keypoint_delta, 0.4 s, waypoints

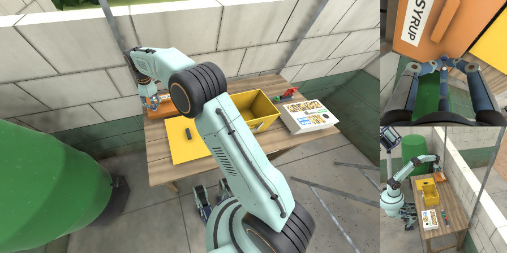R -203 522 475, 1 100 -3, 27 -3 -96, 10, tips 0 -12 145, 12 7 146, -12 8 146. Base. Camera 602, 0 84 54, 100 0 0

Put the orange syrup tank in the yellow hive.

R501483500496501520504500480t500487501i509506500m491505500 B500500500
